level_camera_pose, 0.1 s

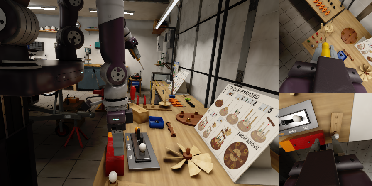R -48 272 463, 9 100 1, 8 1 -100, 42. L -18 4 1087, 47 78 40, 65 0 -76, 27. Base. Camera 386, 1 22 98, 100 -5 0
R488568366509600501508501400042 L495501522547578540565500424027 B500500500

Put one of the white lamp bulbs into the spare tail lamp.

R485569356502600500493500400042 L495501522547578541565500424000
